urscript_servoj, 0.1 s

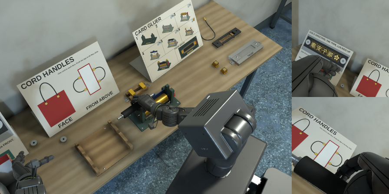R joints -9 41 -22 120 -29 -48 77, 487 -259 154, 57 0 -82, 80 -25 55, 26, tips 13 19 104, 21 58 105, 6 58 105, -9 35 47, -18 35 43. L joints 51 68 -33 121 72 -60 93, 528 212 449, 24 -79 -57, -91 -39 16, 81, tips 13 10 103, 18 -89 104, 3 -89 105, -11 -90 102, -24 -88 86. Torso joints 840. Base. Camera 51 346 1303, 31 -48 -82, -84 -54 0
servoj([-0.1652, 0.7074, -0.3796, 2.0978, -0.5120, -0.8380, 1.3509]) # right
rq_move(172) # right
set_thumb([0.013, 0.019, 0.104]) # right
set_index([0.021, 0.058, 0.105]) # right
set_middle([0.006, 0.058, 0.105]) # right
set_ring([-0.009, 0.035, 0.047]) # right
set_little([-0.018, 0.035, 0.043]) # right
servoj([0.8908, 1.1876, -0.5701, 2.1148, 1.2492, -1.0514, 1.6318]) # left
rq_move(0) # left
set_thumb([0.013, 0.010, 0.103]) # left
set_index([0.018, -0.089, 0.104]) # left
set_middle([0.003, -0.089, 0.105]) # left
set_ring([-0.011, -0.090, 0.102]) # left
set_little([-0.024, -0.088, 0.086]) # left
set_torso([0.840])
set_base([0.000, 0.000, 0.0000])

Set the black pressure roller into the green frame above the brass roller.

servoj([-0.3412, 0.8570, -0.2014, 2.0911, -0.4635, -0.6963, 1.4615]) # right
rq_move(219) # right
set_thumb([0.015, 0.040, 0.098]) # right
set_index([0.019, 0.048, 0.103]) # right
set_middle([0.005, 0.050, 0.102]) # right
set_ring([-0.009, 0.036, 0.047]) # right
